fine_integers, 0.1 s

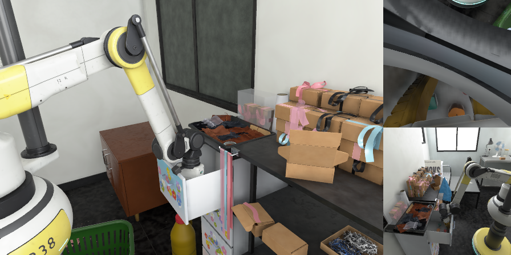R 332 450 7, -3 -15 -99, -98 22 -1, 37. Camera 592 -315 606, -28 90 -33, 96 28 -5
33205,44987,671,18944,-23612,1483,3687

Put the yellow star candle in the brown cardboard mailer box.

33492,45660,2971,20596,-22487,1415,142
